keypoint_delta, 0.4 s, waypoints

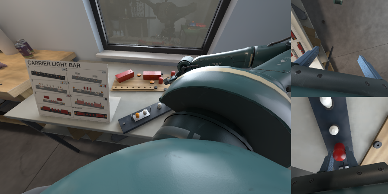R 182 421 409, 0 100 0, -49 0 87, 32. L -498 189 20, 0 100 0, -62 0 -78, 110. Base. Head -52 46. Camera 474, 0 72 70, 100 0 0

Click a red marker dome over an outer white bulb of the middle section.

R500512500496499507504499493 L500500500 B500500500
